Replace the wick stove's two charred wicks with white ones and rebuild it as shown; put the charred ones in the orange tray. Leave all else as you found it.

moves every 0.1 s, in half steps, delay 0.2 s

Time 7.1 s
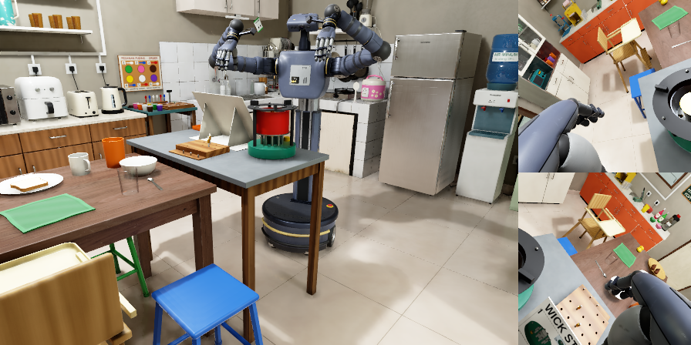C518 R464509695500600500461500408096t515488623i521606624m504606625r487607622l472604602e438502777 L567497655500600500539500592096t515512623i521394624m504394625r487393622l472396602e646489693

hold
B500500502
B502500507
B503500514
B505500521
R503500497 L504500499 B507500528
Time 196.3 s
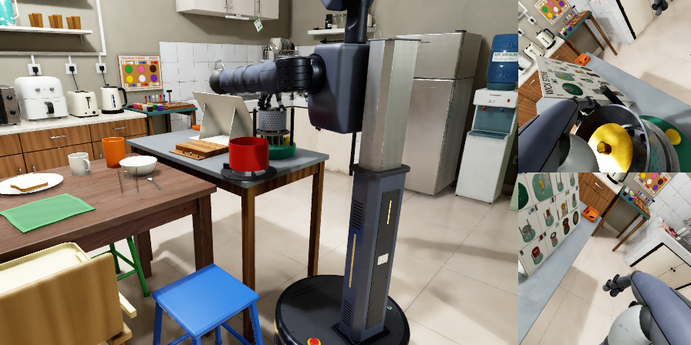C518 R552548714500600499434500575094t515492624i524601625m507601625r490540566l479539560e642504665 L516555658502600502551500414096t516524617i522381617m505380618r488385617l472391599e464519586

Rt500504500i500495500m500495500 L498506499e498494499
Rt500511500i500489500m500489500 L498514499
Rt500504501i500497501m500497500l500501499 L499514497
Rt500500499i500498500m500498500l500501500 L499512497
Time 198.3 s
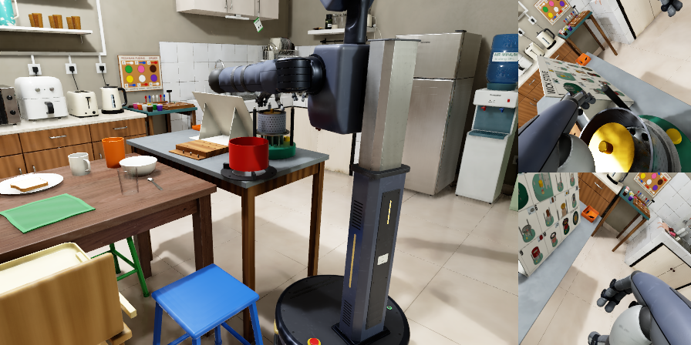C518 R552548714500600500434500575033t515522625i524570625m506570625r490540566l479540560e642504665 L515551657502600502551500414096t515536607i521369606m505369608r488371607l469375583e463515584

Rm500502501r500500501 L486472467l500500501
Ri500502500m500501500 L492486482497500501500
hold
hold
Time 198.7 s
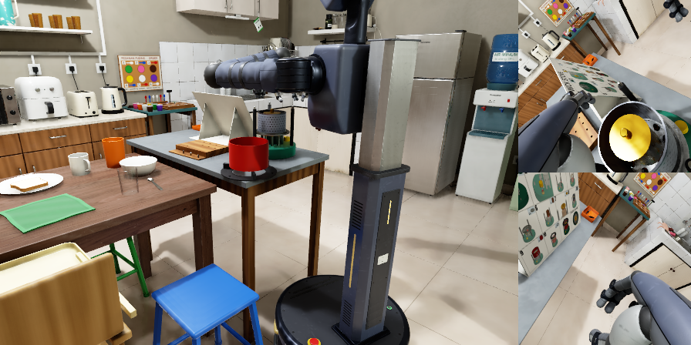C518 R552548714500600500434500575031t515524624i524570625m506569625r490540566l478539560e642504665 L512543648500600501551501414096t515536606i521370607m505369608r488369604l469375583e459512581

hold
hold
hold
B499500505
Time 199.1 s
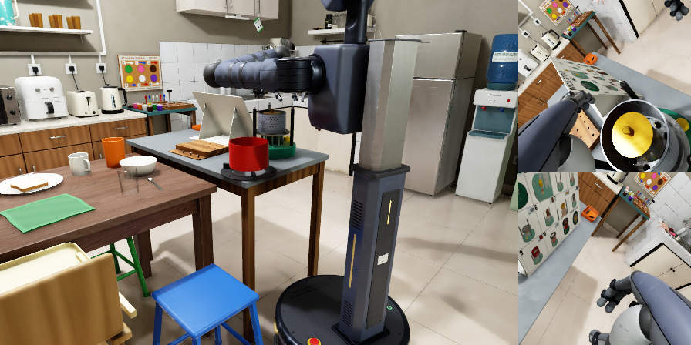C518 R552548714500600500434500575031t515524624i524570625m506570625r490540566l478539560e642504665 L512543648500600500551500414096t515536606i521370607m505369608r488369604l470376585e459512581

B495500519
R498498499 B490500535
R494496494 L497498494 B488500543
B489500537
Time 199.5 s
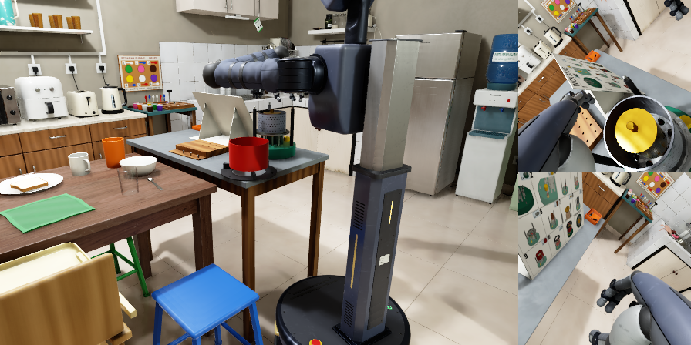C518 R544548711500600499430500572031t515524624i524570625m506570625r490540566l478539560e637504666 L508543643500600499555500417096t515536606i521370607m505369608r488369604l470376585e459512572

B494500521
R507504505
L506502509
R504504505500500500500
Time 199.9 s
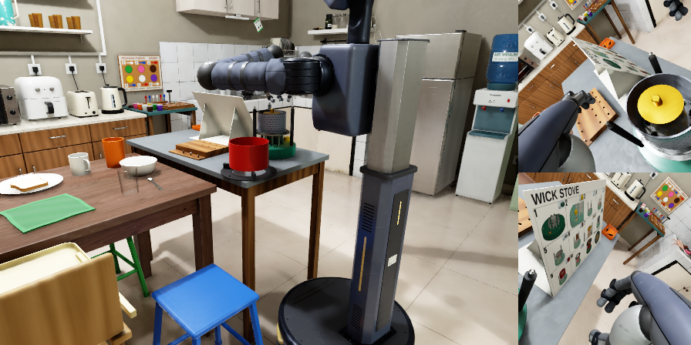C518 R533548704500600500425500567031t515524624i524570625m506570625r490540566l478539560e629504667 L501543634500600500561500421096t515536606i521370607m505369608r488369604l469376584e458512560

hold
hold
hold
L500500503
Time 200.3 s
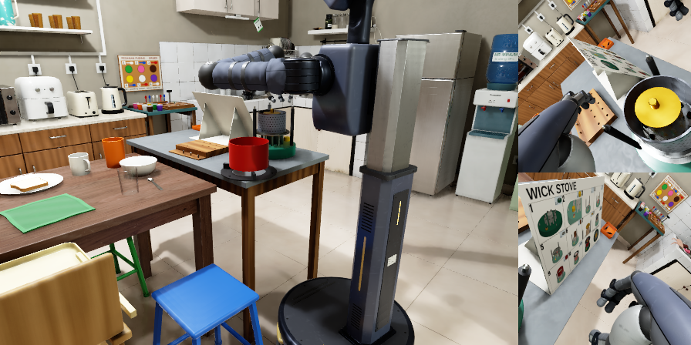C518 R533548704500600500426500567031t515524624i524570625m506570625r490540566l478539560e629504667 L502543634500600500561500421096t515536606i521370607m505369608r488369604l469376584e458512561

hold
hold
R499498487500502500500t500502500i500499500m500499500 L494498491t500499502i500502502m499502502r500502502l501502503
R499496474499504502500t500511500i500490500m500490500 L488498486501502498500t500492508i500511509m499511509r500510509l502509510
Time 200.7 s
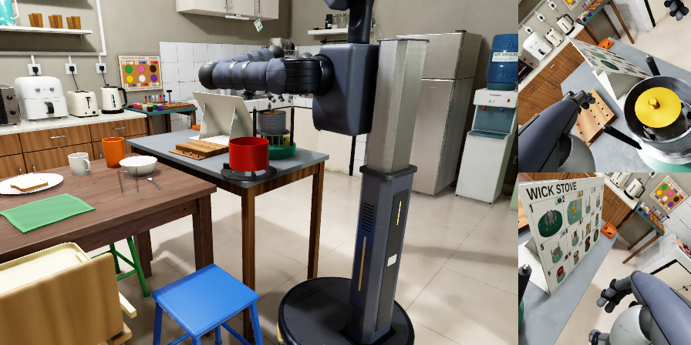C518 R533548705500600500426500567031t515524624i524570625m506570625r490540566l478539560e629504667 L502543635500600500561500421096t515536606i521370607m505369608r488369604l469376584e458512561

R500494463496504502500t500512500i500488500m500488500 L482498480501504496500t500488510i500513510m500513510r500512510l502511511
R498494454496506502500t500503500i500496500m500498500 L477498474499506494500t500489508i500513510m500513509r500512509l502511510
R497494443496508502500t500506498i500497499m500498499r500500499l501501499 L472496470499506494500t500492505i500513508m500513508r500513508l501512509
R495494435495508504500t500502500i500497500m500498500r500501500l501500500 L470496466501506496500t500495503i500512507m500512507r500512507l500511508
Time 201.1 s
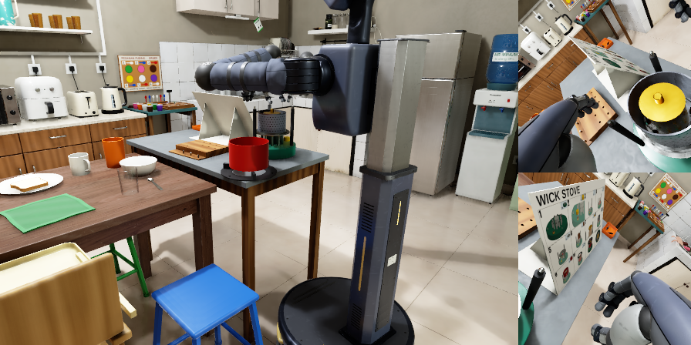C518 R533547697499600498428500569012t515534625i524560625m507560625r490540566l478539560e631504667 L498543630503600500559498419096t515526615i521382616m504381618r488381614l472388597e455513555

R495492432493508503500t500506498i500496499m500495499r500500499 L469496465502506494500t500496502i500512506m500512505r500512506l500512507
R495492432493508503500t501509497i499494498m499494498r500500497l500500498 L470496463500506493500t500496502i500511504m500512503r500511503l500510505
R494492434495508504500t500500501i500499500m500499500r500500501l500501500 L471496465500506493500t500495503i500510502m500511501r500511501l500508504
R492492433495508504500t500502500i500499500m500499500r500500501 L472496467500506493500t500492504i500509501m500513500r500512500l500509503
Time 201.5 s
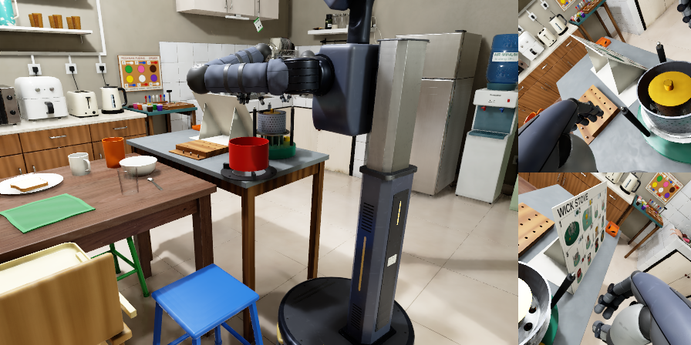C518 R532546682496600494433501574004t516539623i523557624m506558624r490540565l479539559e632503666 L492542623507600500555496417096t515520619i521396624m504396625r488395621l472403606e450514543

R493494431493508503500t500506498i499497499m500497499r500501498l500500499 L472494467499506494500t500493504i500513500m500512500r500512500l500510502
R492494433493508503500t500497501i500501501m500501501r500500501l500499501 L473496466499508494500t500489503i500513500m500512500r500512500l500512501
R490492431493508503500r500500501 L473496466500508493500t500490502i500512500m500512500r500512500l500508499
R490494431493508503500t499493502r500500502 L475496467500506493500t500491501i500513500m500512500r500512500e493498441
